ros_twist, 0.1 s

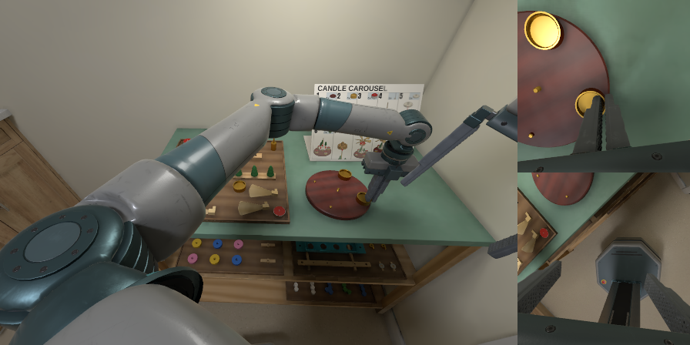R 454 -46 309, -10 25 -96, -20 -95 -22, 128. L 696 59 41, 1 0 -100, 54 -84 0, 6. Base. Head 40 43. Camera 119 53 568, 56 47 -68, 64 -77 0

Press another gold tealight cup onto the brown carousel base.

right_twist: {linear: {x: 0.000, y: 0.000, z: 0.000}, angular: {x: 0.00, y: 0.00, z: 0.00}}
right_gripper: {position: 0.128}
left_twist: {linear: {x: -0.001, y: 0.001, z: 0.006}, angular: {x: 0.00, y: 0.00, z: 0.00}}
left_gripper: {position: 0.000}
cmd_vel: {linear: {x: 0.000, y: 0.000}, angular: {z: 0.00}}
head: {pan: 0.00, tilt: 0.00}
